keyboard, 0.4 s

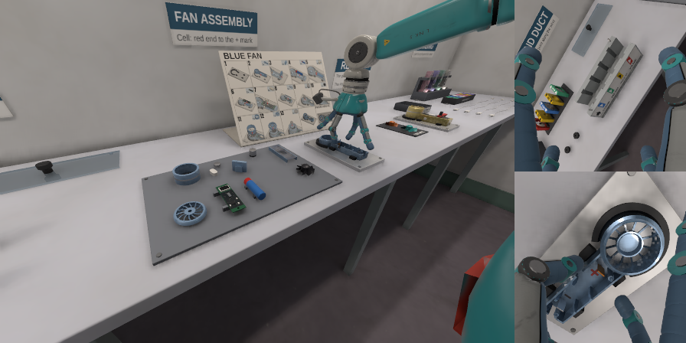R 251 208 529, 0 100 0, 86 0 51, 46, tips 0 -30 123, 90 0 114, 0 30 123, -88 0 115. L -411 -122 -168, -14 62 77, 98 -1 19, 126, tips 0 73 123, 73 0 123, 0 -73 123, -73 0 123. Base. Head -38 32. Camera 247, 0 52 85, 100 0 0

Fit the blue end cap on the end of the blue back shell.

R> a2 r10 s1 q1 x6 thumb 0 5 -1 index 2 0 -1 middle 0 -6 -1 ring -4 0 -2
